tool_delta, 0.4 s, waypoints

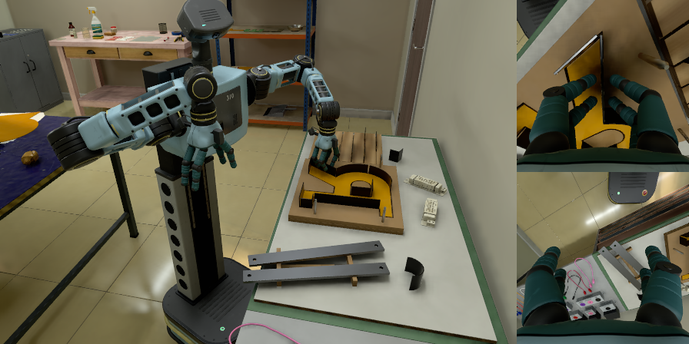R -135 468 815, 0 100 0, 63 0 77, 112, tips 19 -66 131, 19 66 131, -19 66 131, -19 -66 131. L 234 725 1292, 0 100 0, 78 0 62, 17, tips 19 17 131, 19 -16 131, -19 -16 131, -19 16 131. Base. Camera 794, -2 50 86, 100 3 0

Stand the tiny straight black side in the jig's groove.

R500500500r500500500 L503506460500500502505t500502500i500497500m500498500r500502500 B500500500
